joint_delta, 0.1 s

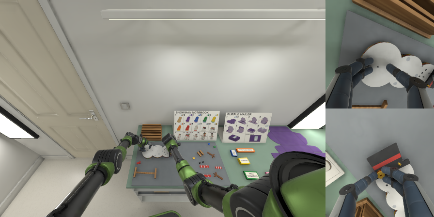R joints -9 14 67 -33 -57 -122, 592 -194 911, -1 0 -100, -80 61 1, 9, tips 0 -13 145, 12 12 146, -12 13 146. L joints -10 45 11 61 -62 66, 628 14 908, 1 -21 -98, 2 -98 21, 28, tips 0 23 145, 12 -22 147, -12 -22 147. Torso joints 837. Base. Camera 116 -19 1849, 72 -16 -68, -21 -98 0

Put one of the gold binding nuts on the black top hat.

R476584376422270891491t500507497i500496498m500494498 L501491513499497505503t500500500i500497501m500497501 B500500500
